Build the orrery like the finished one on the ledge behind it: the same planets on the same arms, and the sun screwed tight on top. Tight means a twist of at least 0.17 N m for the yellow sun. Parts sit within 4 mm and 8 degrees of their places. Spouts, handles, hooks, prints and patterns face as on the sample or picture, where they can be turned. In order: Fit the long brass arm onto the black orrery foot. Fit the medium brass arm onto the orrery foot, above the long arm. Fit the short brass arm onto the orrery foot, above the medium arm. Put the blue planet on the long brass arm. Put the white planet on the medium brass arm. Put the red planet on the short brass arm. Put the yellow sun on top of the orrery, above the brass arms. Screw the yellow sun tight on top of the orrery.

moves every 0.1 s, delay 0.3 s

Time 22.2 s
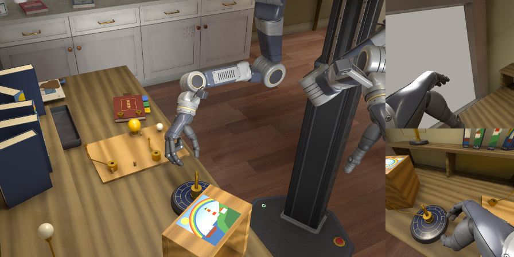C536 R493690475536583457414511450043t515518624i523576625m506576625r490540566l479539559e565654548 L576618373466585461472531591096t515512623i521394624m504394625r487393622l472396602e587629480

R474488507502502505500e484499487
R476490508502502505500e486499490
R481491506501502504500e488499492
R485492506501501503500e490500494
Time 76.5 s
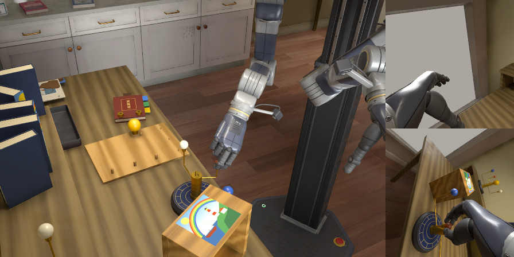C536 R518677455459591505486499401010t514534624i523558625m506561625r490543556l478542551e560654549 L576618373466585461472531591096t515512623i521394624m504394625r487393622l472396602e587629480

R499498493
R498498485i498491496
R497499480t502523491i498490496m499488494
R498501484
R499503491t499515494i499493497m500491496
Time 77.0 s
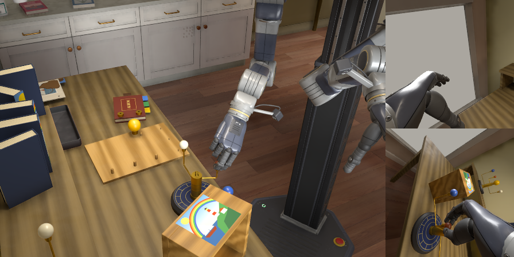C536 R517677454460591506485500401010t516534624i523559625m506561625r490543556l478542551e559654547 L576618373466585461472531591096t515512623i521394624m504394625r487393622l472396602e587629480

R500504497t499515495
R501505500t499518494i499492497
R501506501t501521492i499492497m500490495
R501507501t501524491i498491497m500488495
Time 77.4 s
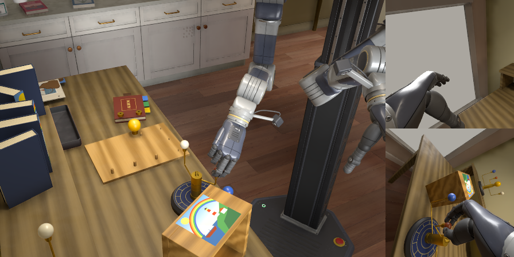C536 R516677447460591506485500401010t516534624i523559625m505560625r490543556l478542551e558654541 L576618373466585461472531591096t515512623i521394624m504394625r487393622l472396602e587629480

R501507501
hold
Rt503523491
hold
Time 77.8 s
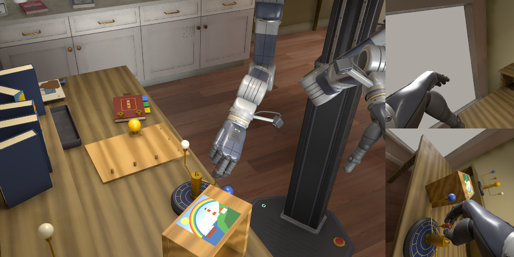C536 R516677446459591505485499401010t514534624i523558624m507561625r490543556l478542551e558654541 L576618373466585461472531591096t515512623i521394624m504394625r487393622l472396602e587629480

hold
R500505502t502512496i499496498m499493497
R500503501t500499500i500499500m500499500
R500501501t500498500i500501500m500501500
R500500501t500498500i500503500m501503500
R500499502t500497500i500504500m500504500
